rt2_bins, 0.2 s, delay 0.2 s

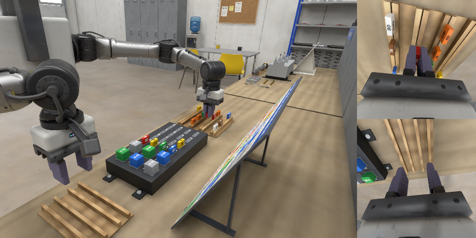R 564 -197 134, 0 0 -100, 0 -100 0, 40. L 586 386 68, 0 0 -100, -100 0 0, 8. Base. Camera 928 -386 409, -49 77 -41, 84 55 3

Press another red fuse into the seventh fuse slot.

0 128 128 128 128 128 128 147 127 93 131 128 128 130 255 128 128 128
